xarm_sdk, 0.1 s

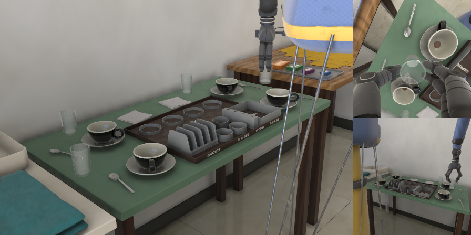R 264 -831 155, 0 -2 -100, 0 100 -2, 48, tips 0 -36 176, 15 35 178, -15 35 178. Base. Camera 144 954 618, 27 -89 -37, -96 -27 -5
arm.set_servo_cartesian([264.1, -831.1, 155.2, -179.0, -0.1, 179.9])
arm.set_gripper_position(268)
arm.move_thumb(0.0, -35.6, 176.0)
arm.move_index(15.2, 34.7, 178.0)
arm.move_middle(-15.2, 35.0, 178.0)
base.move(0.0, 0.0, 0.0)

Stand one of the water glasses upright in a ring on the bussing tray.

arm.set_servo_cartesian([273.3, -775.8, 169.8, -179.5, -0.2, 180.0])
arm.set_gripper_position(184)
arm.move_thumb(0.0, -27.1, 173.8)
arm.move_index(15.2, 27.5, 176.7)
arm.move_middle(-15.2, 27.7, 176.7)
base.move(0.0, -0.1, 0.0)
